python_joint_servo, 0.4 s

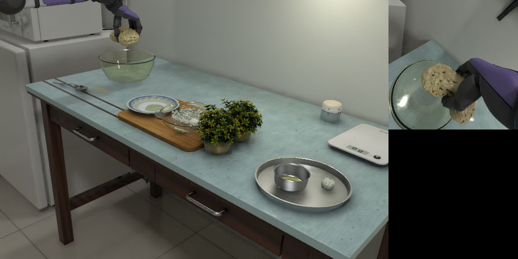R joints 92 29 72 -2 -64 1, -2 -658 934, 0 -1 -100, -1 -100 1, 45, tips 17 13 122, 21 77 123, 4 70 123, -13 80 120, -29 71 108. Torso joints 375. Base. Camera -1273 338 1272, 61 -68 -42, -73 -68 3
arm.servo_j([1.606, 0.507, 1.258, -0.034, -1.110, 0.013])
arm.gripper.move(0.045)
arm.move_thumb(0.017, 0.013, 0.122)
arm.move_index(0.021, 0.077, 0.123)
arm.move_middle(0.004, 0.070, 0.123)
arm.move_ring(-0.013, 0.080, 0.120)
arm.move_little(-0.029, 0.071, 0.108)
torso.move(0.375)
base.move(0.000, 0.000, 0.000)

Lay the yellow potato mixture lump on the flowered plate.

arm.servo_j([1.773, 0.413, 1.418, -0.145, -1.171, 0.062])
arm.gripper.move(0.030)
arm.move_thumb(0.015, 0.017, 0.121)
arm.move_index(0.021, 0.076, 0.123)
arm.move_middle(0.005, 0.066, 0.122)
arm.move_little(-0.028, 0.069, 0.107)
